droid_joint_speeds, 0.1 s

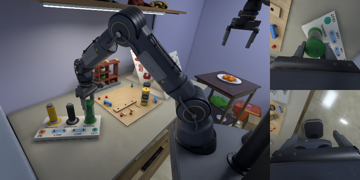R joints -40 26 -10 62 -13 102 29, 440 -64 486, 0 0 -100, 0 -100 0, 110. L joints 86 27 20 85 -20 52 -164, 197 662 139, 0 0 -100, -97 25 0, 54. Torso joints 574. Base. Camera -374 374 603, 86 7 -50, 13 -99 8

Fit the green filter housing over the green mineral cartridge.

[0.00, 0.00, 0.00, 0.00, 0.00, 0.00, 0.00, 0.00, 0.00, 0.00, 0.00, 0.00, 0.00, 0.00, 0.00, 0.39, 0.000, 0.000, 0.000, 0.00]
